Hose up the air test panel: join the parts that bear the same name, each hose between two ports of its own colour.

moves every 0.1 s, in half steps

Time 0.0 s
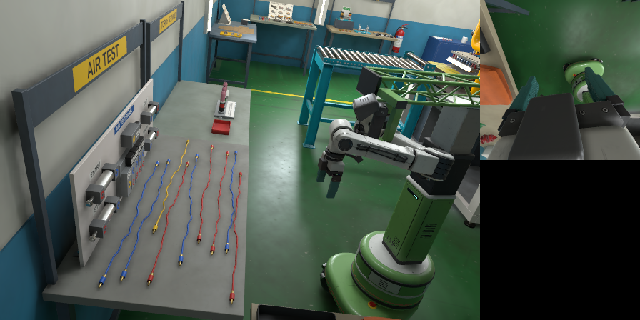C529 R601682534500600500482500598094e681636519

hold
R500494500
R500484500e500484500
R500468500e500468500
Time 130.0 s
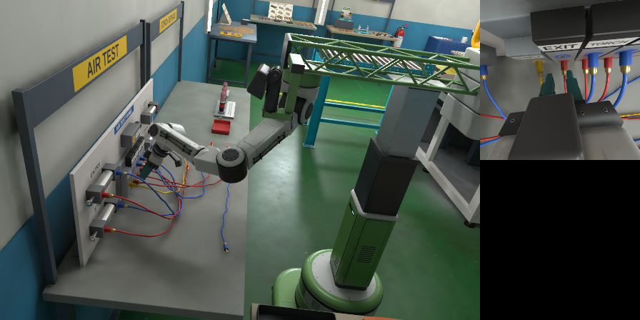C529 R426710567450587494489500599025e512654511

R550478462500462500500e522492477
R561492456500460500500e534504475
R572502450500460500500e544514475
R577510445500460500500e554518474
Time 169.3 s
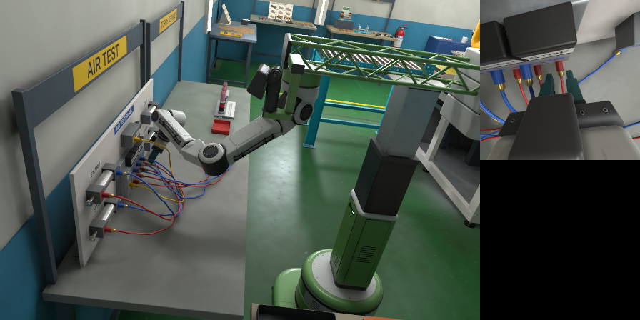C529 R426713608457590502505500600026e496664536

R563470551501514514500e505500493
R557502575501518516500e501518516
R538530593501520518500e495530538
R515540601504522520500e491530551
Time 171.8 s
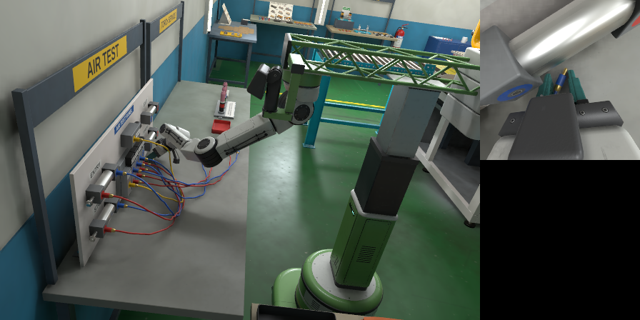C529 R416737653438572531544500590032e491673565

R520500510495530493500
R523500514495532493500
R523502512497532493500
R523500512497532493500e485474495
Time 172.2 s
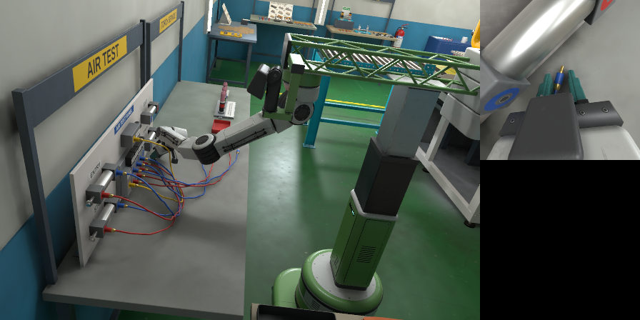C529 R421738656450576541563500578032e489669562

R523500512495532493500
R521500512493532493500
R523502512493532493500
R523500512493532495500
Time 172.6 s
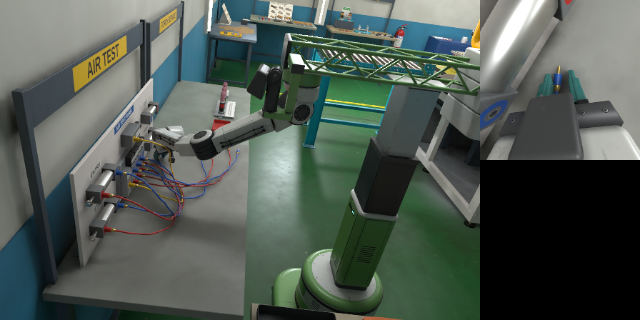C529 R425738658463580547579500561032e486665563

R525500512493532495500
R522500510493532495500
R522500510493532495500
R522502510493532495500
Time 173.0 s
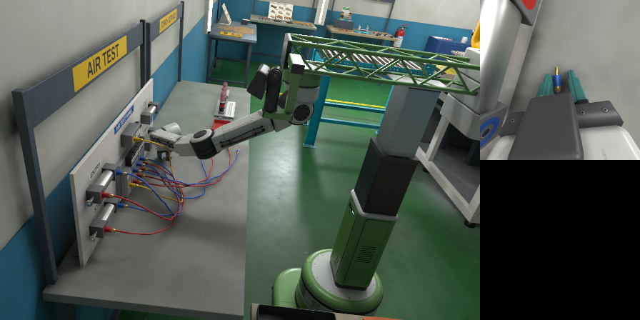C529 R430738660477584550591500542032e486665564

R524502510491532498500
R522500508491530498500e495494515
R513500506496520499500e494492511
Re497496505
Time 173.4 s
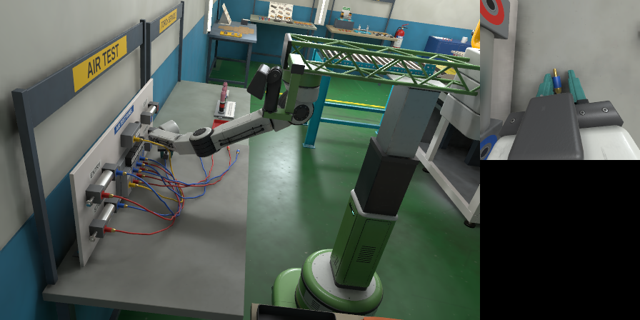C529 R433738662487586549597500525032e485665567

R502500500
hold
hold
hold
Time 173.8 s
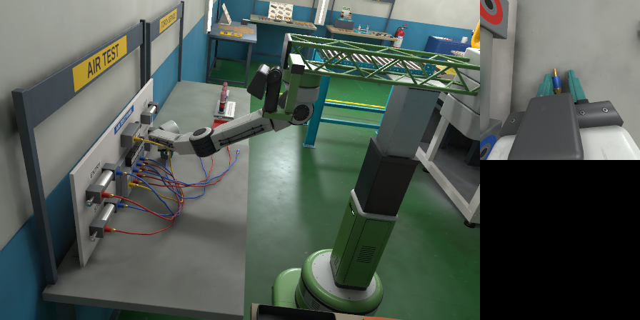C529 R433738662487586549597500525032e485665567

R499498496
R497498493498500500500
R495500487498498498500
R495500483
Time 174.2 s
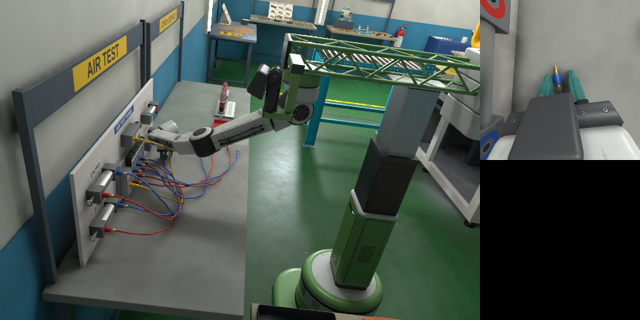C529 R432738660487587548597500526032e485664567

R495500485
R498498490
hold
hold
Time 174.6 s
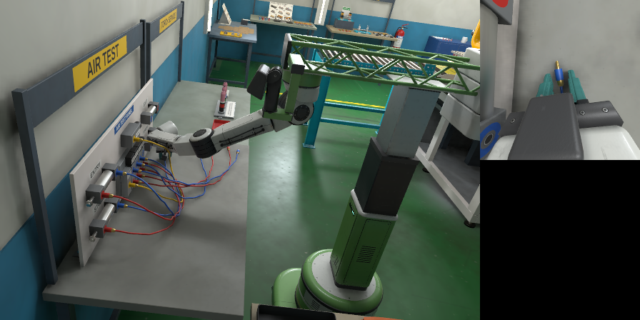C529 R432738658487587548597500526032e485664565

hold
R500500500500500500468
hold
hold
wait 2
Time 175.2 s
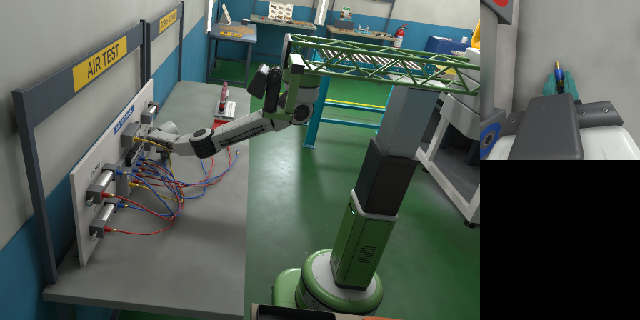C529 R432738658487587548597500526015e485664565

hold
hold
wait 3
R500492500
R500484500
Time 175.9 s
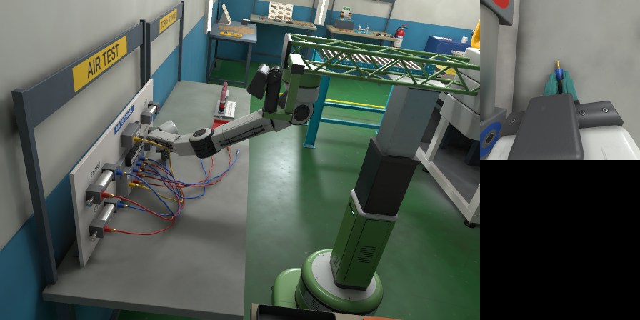C529 R432738658487587548597500526013e485664565

R499468496500494500500
R500456490500484500500
R500450478500474500500
R498452466500466500500
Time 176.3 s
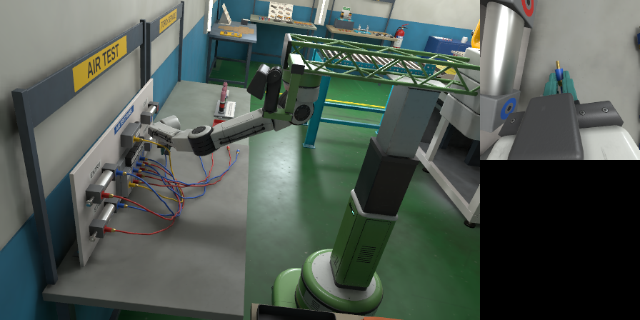C529 R432729655481587546592500539013e484659560

R497456454500464500500e495456450
R500458445500462500500
R501458441500462500500
R501458441500462498500
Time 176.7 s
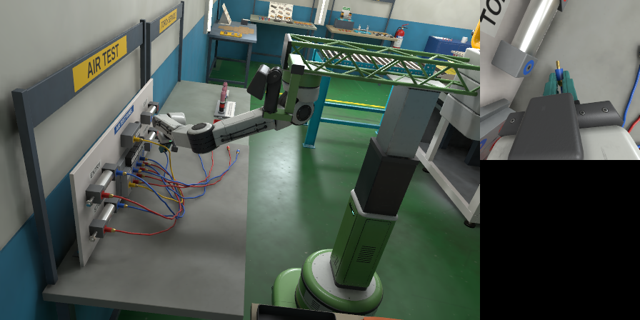C529 R432720643469586539578500562014e484651549

R499460439500462498500
R501462439498460500500
R500466437498460500500e511474461
R501472439500462500500e512480465
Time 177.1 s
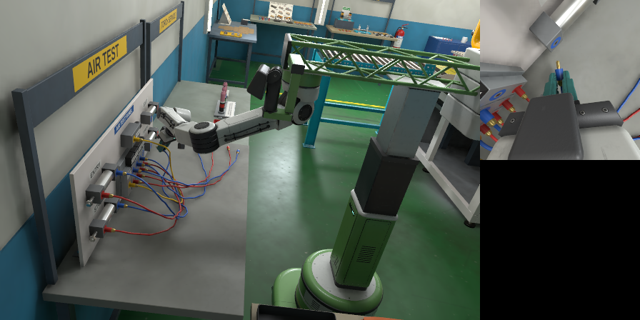C529 R432713630459587528557500582014e486646539

R500480437500462500500e514484465
R503484438500462500500
R503486438500462500500
R503488440500462500500
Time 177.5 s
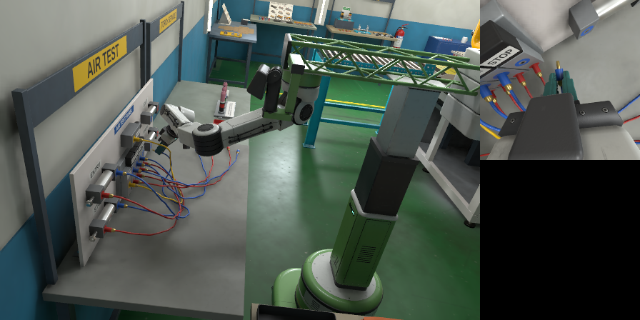C529 R432709617452586517533500594014e490644532

R502488445500462500500
R501488451500462498500e504492491
R498490466500466498500
R492490477498474500500
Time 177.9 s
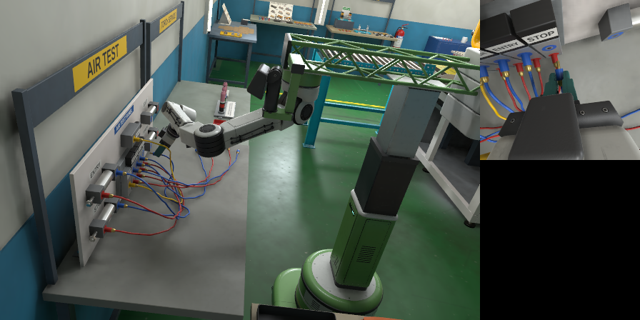C529 R432707609450587504508500600014e491643530

R488494490498486500500
R485496497500494500500
R488498500
R492500501
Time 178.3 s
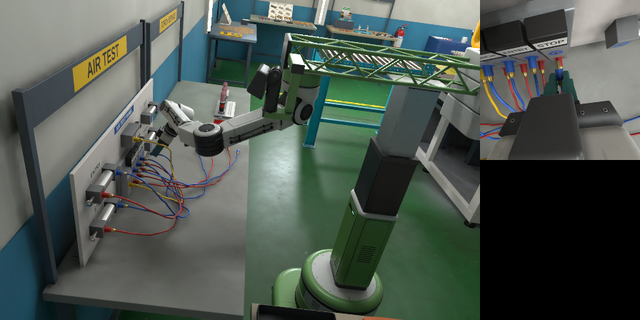C529 R429706607450587502503500600014e490643531

hold
hold
hold
hold
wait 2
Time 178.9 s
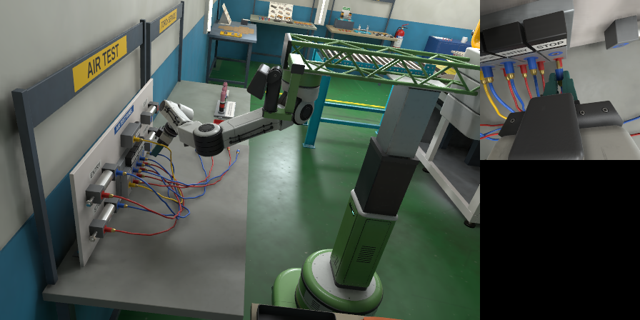C529 R429707608450587502503500600014e490643531

R489500498500502500500
R479500498
R475500499
R478500500
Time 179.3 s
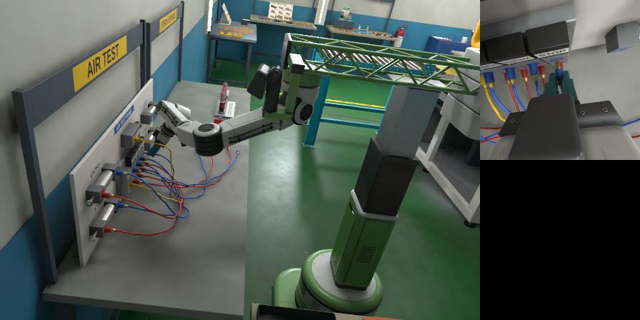C529 R425707607450587502504500600014e490643532

R478498500
R476498502500500500500
R468498502e489494516
R464498503e489494516
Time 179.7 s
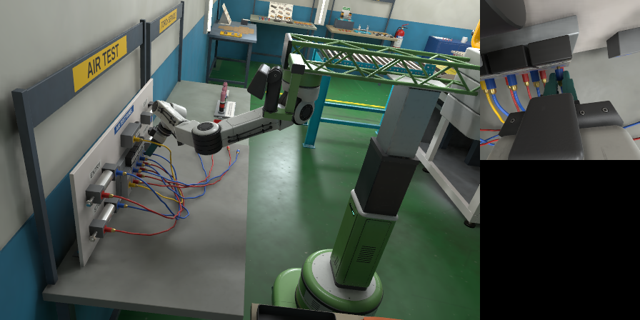C529 R422707607452588501504500600013e489643534

R464498501e492496512
R462498501501500508500
R462498501
R470498502
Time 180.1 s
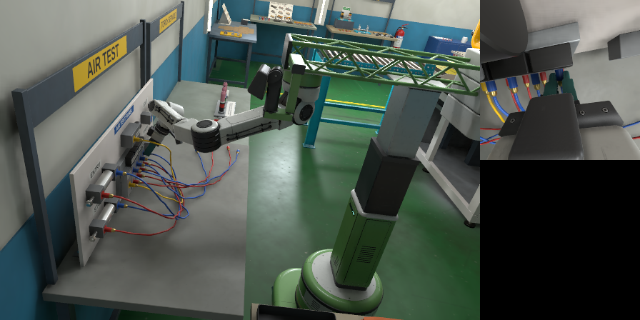C529 R421707608455589501503501600014e487642536

R480498500
R492498500
R496498501
R500498500
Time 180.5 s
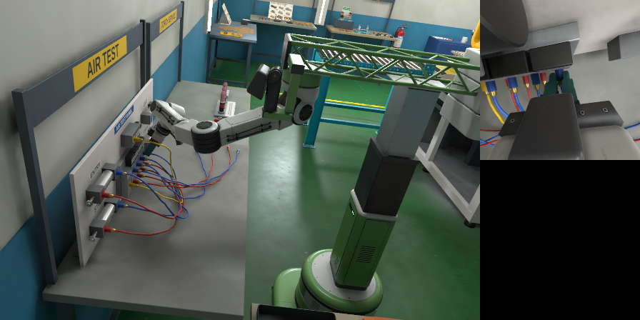C529 R421707608452588501503500600013e488643534

hold
R500498500
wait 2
R500498500500500500513
hold
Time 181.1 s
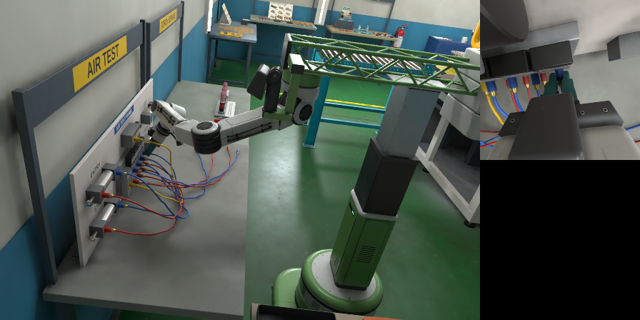C529 R421707608451587501503500600013e488643534

hold
hold
hold
hold
R502496502
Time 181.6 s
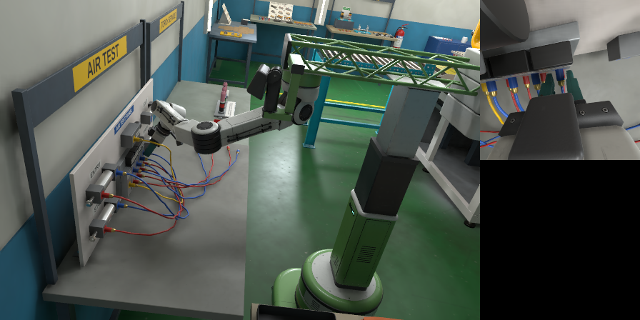C529 R421707607451587501503500600026e488643534

R506492501
R511480502500502502500
R518468507500506502500
R524462522500516500500
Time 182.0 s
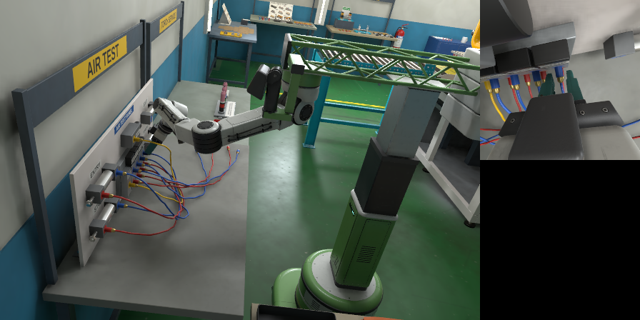C529 R423703608450587503505500600026e489641533

R532468541500528500500e496476499
R540484562500534500500
R548504581498538500500
R554522592500538500500
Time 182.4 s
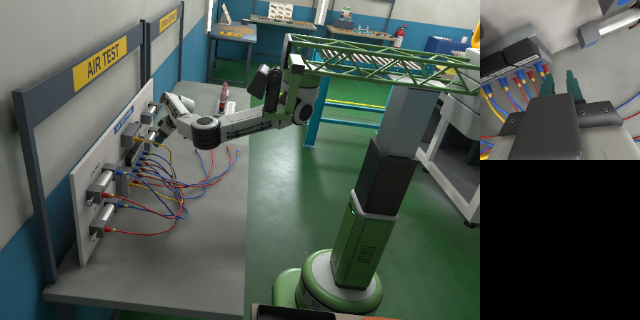C529 R431699620452587513528501596026e487639535

R557530595500536500500e482518544
R559534597500536500500e481516548
R559534597500536500500e481518552
R559536595500536500500e484524554
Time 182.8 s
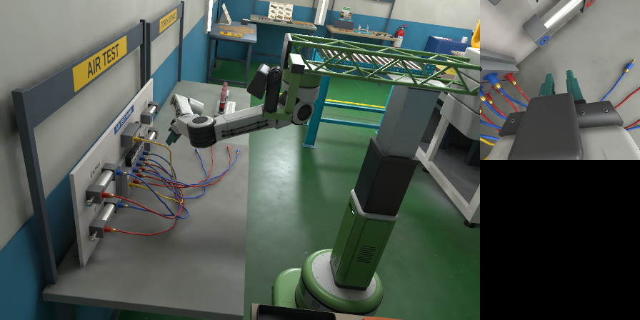C529 R443706640457587525552501586026e483643545

R559534597500536500500e484522558
R559536597500536500500e485522562
R559534595502536500500e488520565
R558536593502536500500
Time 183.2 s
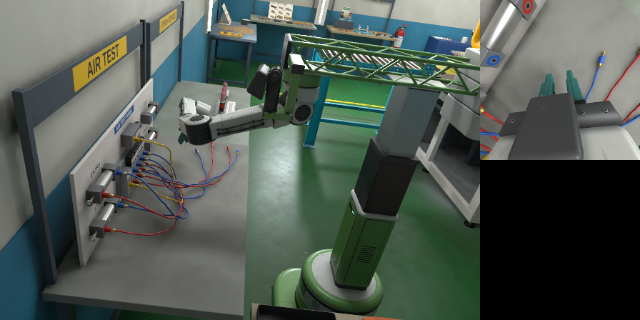C529 R455714660465587536572501569026e480648558

R558536593500536500500
R555540585500536500500
R549542574500536500500e499520559
R537540556500532500500e501514547
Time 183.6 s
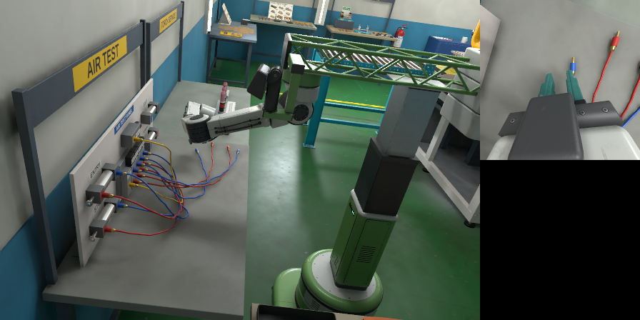C529 R467722678476587543588501548026e479653572

R525538538502526500500e504516530
R514532520502518500500
R506522509
R503512504500504500500
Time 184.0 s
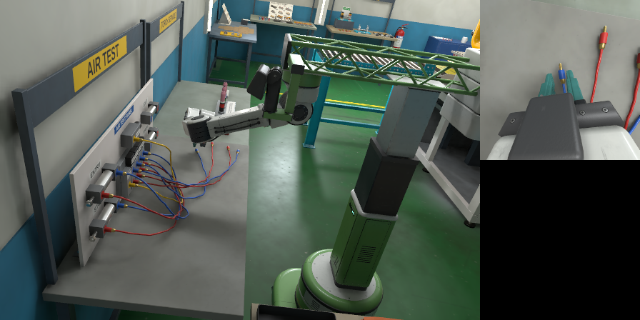C529 R470729684482587547594500535026e480656576

hold
hold
hold
R502508500
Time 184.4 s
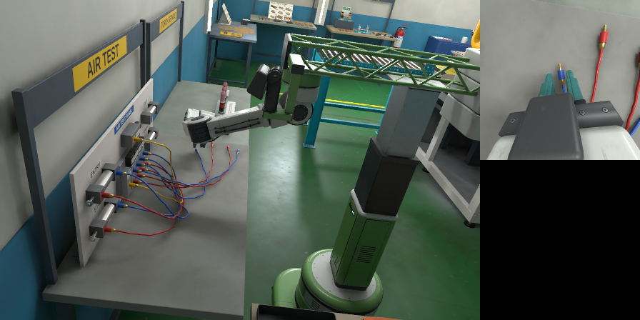C529 R470730684482587547594500535026e480656577

R502518500
R502530500
R502536500
R502532500500502500500
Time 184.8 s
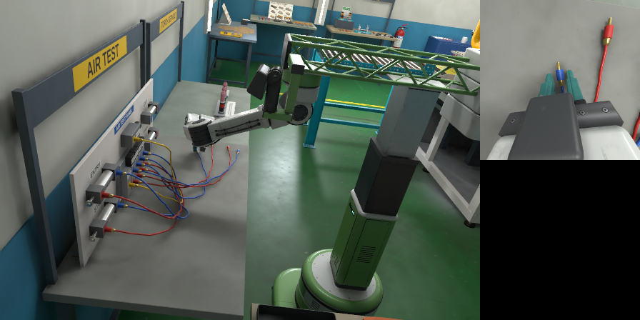C529 R471737684483587547594500535026e482659577

R502520500
R500508500
hold
hold
R500498500500500500473
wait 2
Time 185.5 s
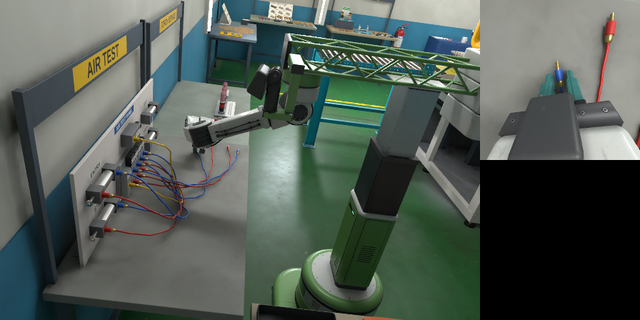C529 R471738684483587547594500534026e482661577

R500500500
hold
hold
hold
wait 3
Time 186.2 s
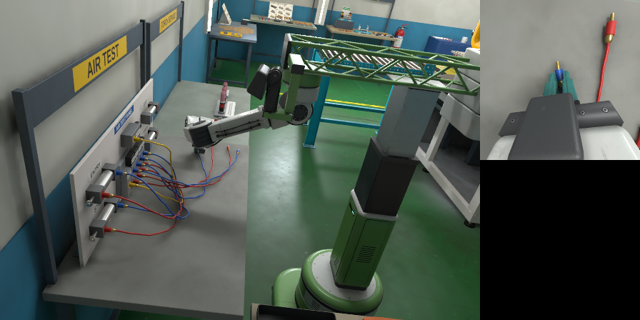C529 R471738684483587547594500534014e482661577

R500494500
R500484498500498500500
R495468495500492500500e493480493
R488458488500482500500e490476490
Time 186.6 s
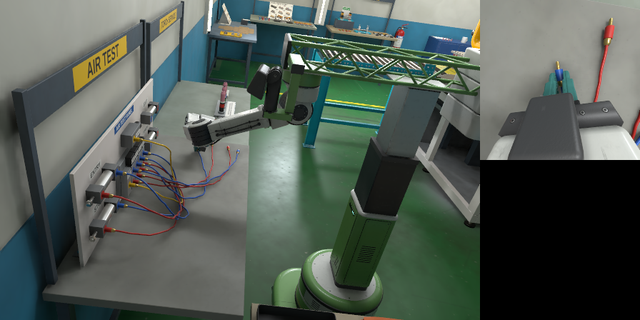C529 R470734683481587546593500538014e482659577

R478456478500472500500e492478481
R467460467500466500500
R457462455500462500500
R452468450500460500500
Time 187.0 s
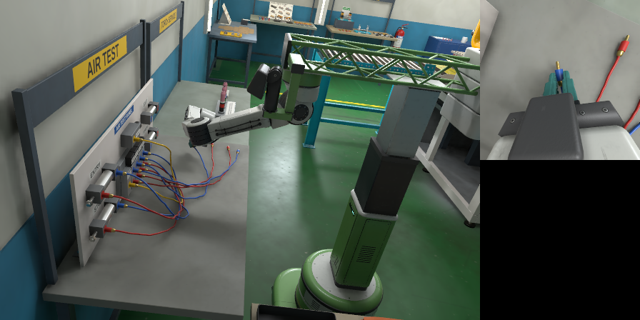C529 R463726675470586540580500559014e481656572

R449470446500460500500
R449472445500460500500e499488472
R449474445500460500500e497484474
R449478445500462500500
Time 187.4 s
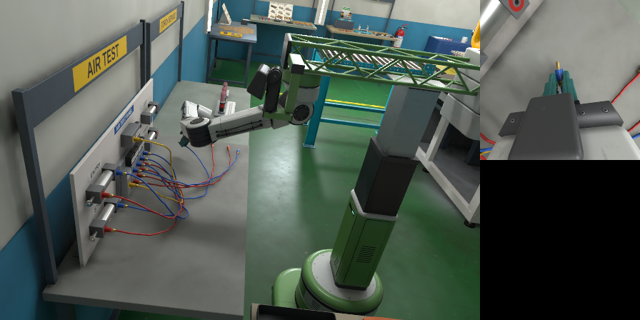C529 R452720664460586530560500580014e481654565

R451480446500462500500
R451482444500460500500
R453486444498460500500
R453486444500460500500e500492488
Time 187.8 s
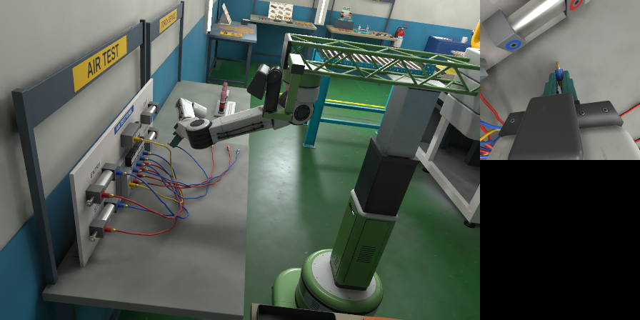C529 R442717652453587518535500594014e481653561

R455490447500462500500e499492492
R459492455500462500500e498492498
R467494467500466500500e499500506
R476496478500472500500e498500511
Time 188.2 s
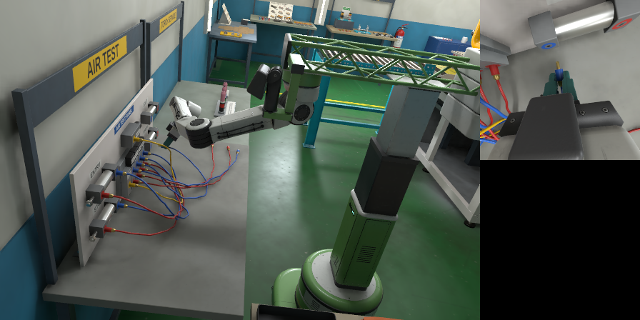C529 R434715644450587505510499600014e481652560

R479500488500484500500
R479498496498494500500
R486498499
R492498501500500500500
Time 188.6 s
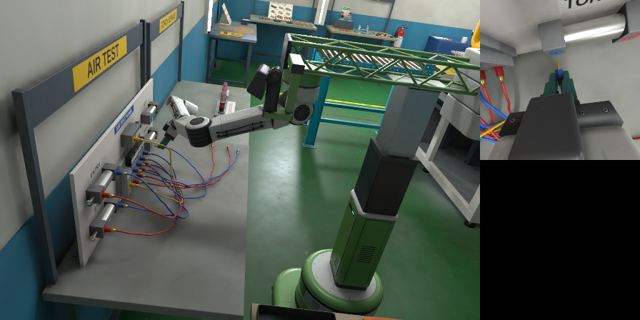C529 R430715643450587502505500600014e481652562

hold
hold
R500500500
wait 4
R490498500
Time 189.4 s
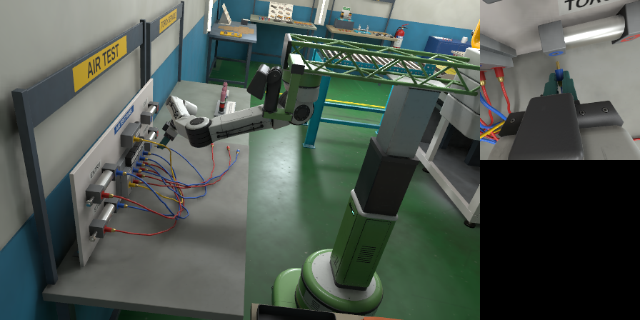C529 R430715643450587503505500600014e481652562

R478498502
R474498501
R478500502
R478498500
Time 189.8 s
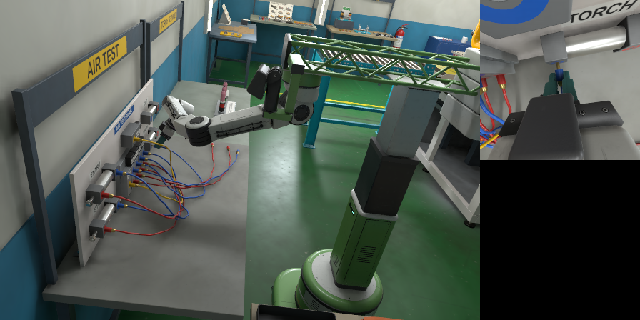C529 R425715643450587503505500600014e480652563

R476498501500498500500
R469498500
R465500500500498502500
R464498501
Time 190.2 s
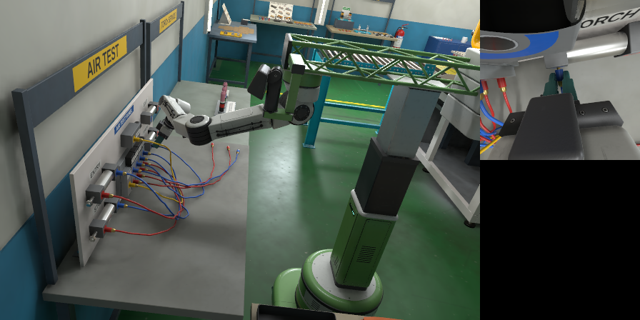C529 R423715643453588501503500600014e480651566

R464498501
R465498500
R469498500
R482498499
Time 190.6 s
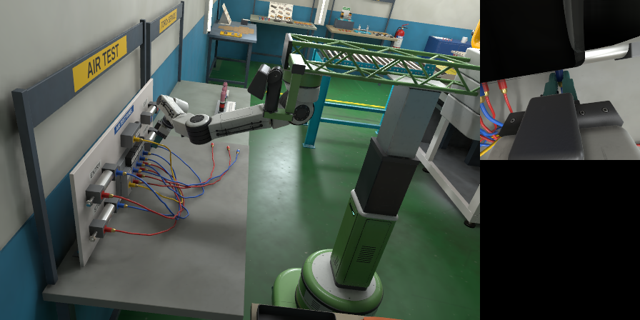C529 R422715643454589501503501600013e480651567

R494498499e499496494
R498498498
R502498500
hold
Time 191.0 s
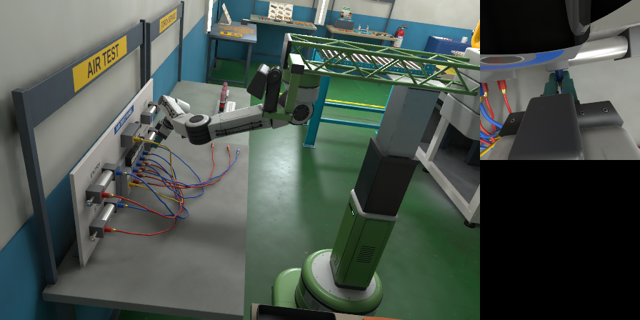C529 R422715643451587502503500600014e480651565

R502498500
hold
hold
R502498500500500500512
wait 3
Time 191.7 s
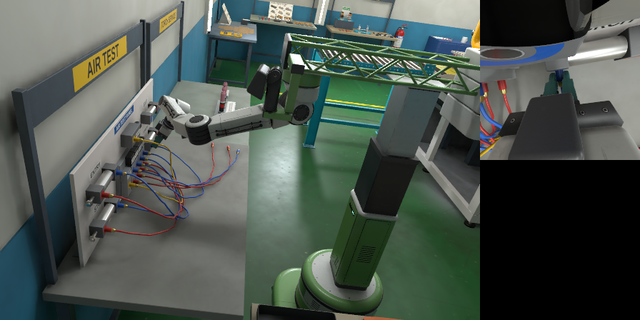C529 R422715643450587502503500600014e480651565

hold
hold
R502498500
R506492499
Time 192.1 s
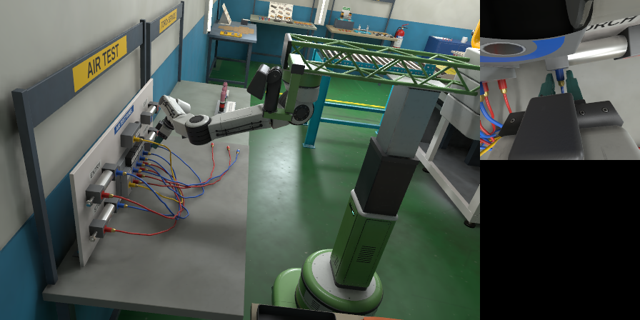C529 R422715643451587502503500600026e480651565

R513480502500502500500
R522466506500508500500
R531464514498516500500
R544470526498528500500
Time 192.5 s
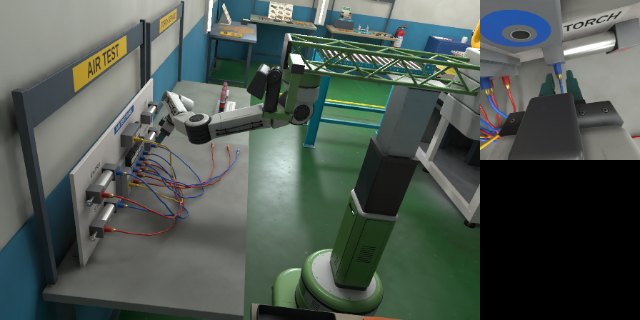C529 R425710644451587504507500600026e480649563

R559484542500536500500e499490492
R575498553500540500500e500496498
R587508561500540500500e500504508
R596514565500540500500e501514516
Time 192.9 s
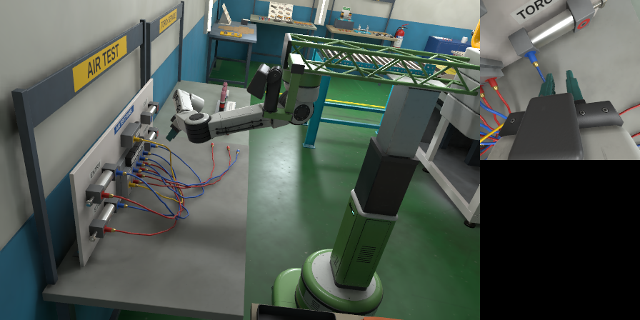C529 R441708655453587517536500593026e479648562

R598518567500540500500e501516524
R598520567500540500500e500514531
R598520567500540500500e498512535
R600518567500540500500e500512541
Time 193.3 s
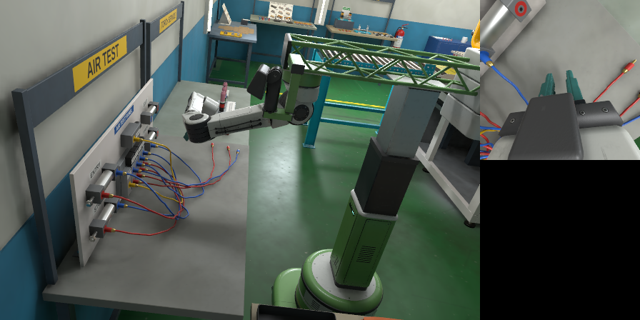C529 R461712668460587530561501579026e479651569

R600518567500538498500e500512545
R600520565500538498500e501512551
R600522565500540500500e504516554
R600524565500540500500e504514556
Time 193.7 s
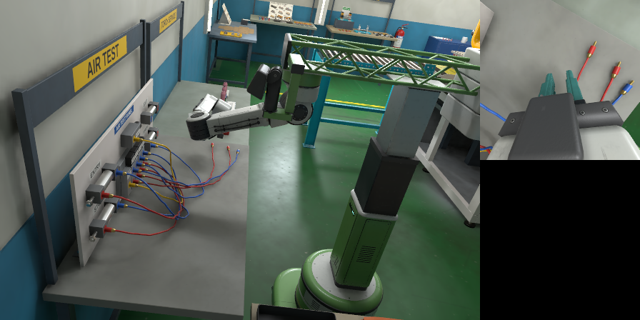C529 R482717682470587540581501559026e480654579

R598524565502540500500e507512560
R595528561500538500500e510514561
R588530555500538500500e513514557
R576530549500538500500e513514548
